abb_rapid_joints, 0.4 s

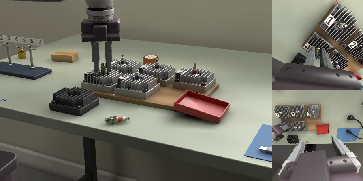R joints 10 14 37 102 0 27 -10, 394 -250 276, 0 0 -100, 0 -100 0, 94. L joints -29 60 33 67 -1 20 -130, 427 -13 67, 0 1 -100, 35 -94 -1, 21. Torso joints 875. Camera -509 -449 379, 88 32 -35, 34 -94 -3
T_ROB_R: MoveAbsJ [10.3,14.0,36.9,102.0,0.1,27.1,-10.4], vmax, fine, tool0;
T_ROB_R: g_MoveTo 94.0;
T_ROB_L: MoveAbsJ [-29.0,59.9,33.3,67.1,-0.9,19.8,-129.7], vmax, fine, tool0;
T_ROB_L: g_MoveTo 21.3;
Set_torso [875.1];

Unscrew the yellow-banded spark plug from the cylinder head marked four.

T_ROB_L: MoveAbsJ [-28.8,59.9,33.2,67.3,-0.4,19.9,-162.3], vmax, fine, tool0;
T_ROB_L: g_MoveTo 2.2;
